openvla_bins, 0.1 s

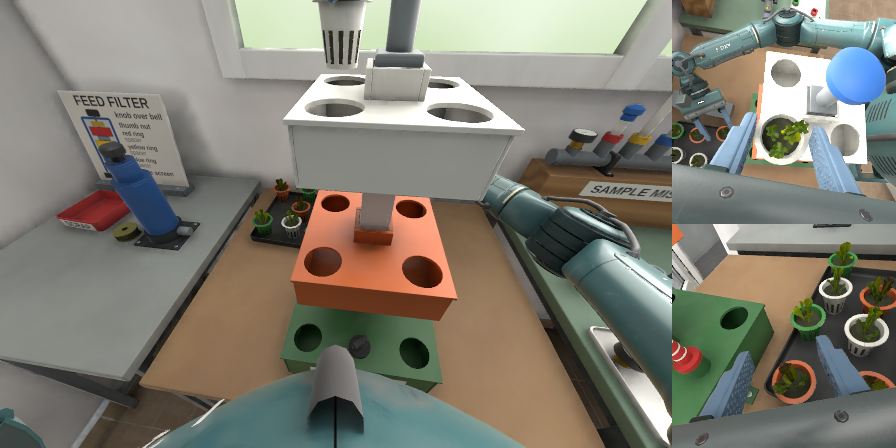R 49 -30 556, -79 61 12, -38 -62 69, 62. L 5 -207 200, 57 70 43, -24 65 -72, 52. Base. Head 0 42. Camera 467, 0 -74 -67

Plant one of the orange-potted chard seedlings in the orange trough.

128 129 129 128 128 128 143 129 130 129 128 128 128 117 128 128 128 128 128
